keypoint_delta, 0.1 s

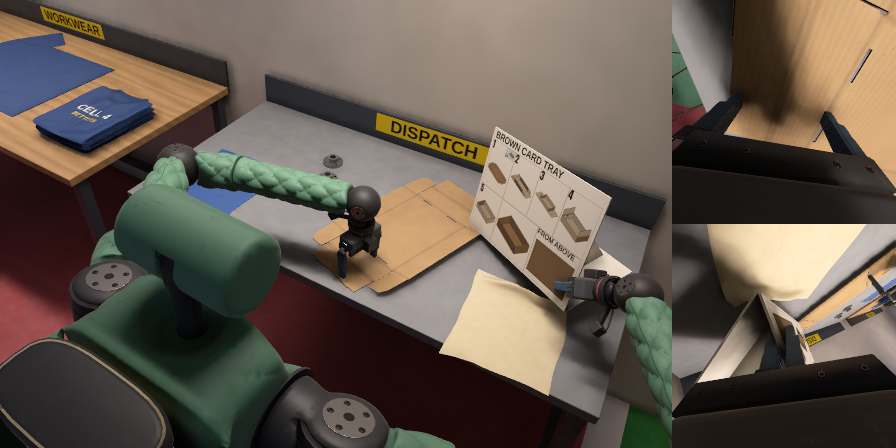R 550 935 867, -33 64 69, -94 -31 -16, 7. L 80 1039 1041, -1 100 1, 73 0 69, 109. Base. Camera 1054, 1 65 76, 100 -2 0

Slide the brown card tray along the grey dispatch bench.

R478509506497498500510502504 L503520499502500504502501490 B500500500
